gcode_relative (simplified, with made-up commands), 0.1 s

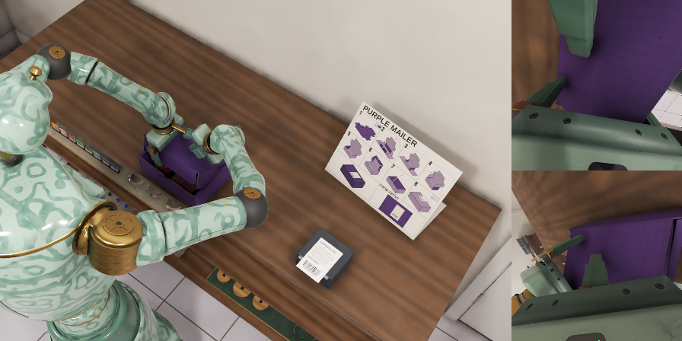R 505 -45 130, 6 66 -75, -6 -75 -66, 0. L 481 26 98, 9 0 -100, -99 6 -9, 110. Base. Camera -230 -734 1493, 47 30 -83, 56 -83 2

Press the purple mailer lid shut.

T1 G91 G1 X-2.5 Y0.4 Z-4.8
T2 G91 G1 X-1.4 Y-0.4 Z-0.7 A-0.1 B-0.5 C-0.3 S110.0
